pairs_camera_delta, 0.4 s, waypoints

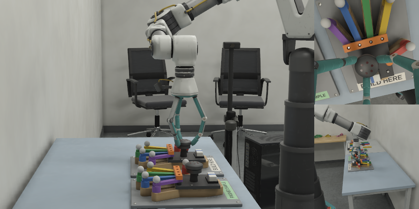R 83 115 1577, 0 99 16, 67 -12 73, 41, tips 0 -27 199, 24 13 199, -23 13 199. Base. Camera 458, 0 -99 -16

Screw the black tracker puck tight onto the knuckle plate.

position x=+0 y=+0 z=+0 rotation rx=-0.1 ry=+55.5 rz=+8.9 grip=-15 thumb thumb_x=+0 thumb_y=+10 thumb_z=-2 index index_x=-14 index_y=-7 index_z=-4 middle middle_x=+13 middle_y=-7 middle_z=-4 | base forward=+0 left=+0 turn_left=+0.0
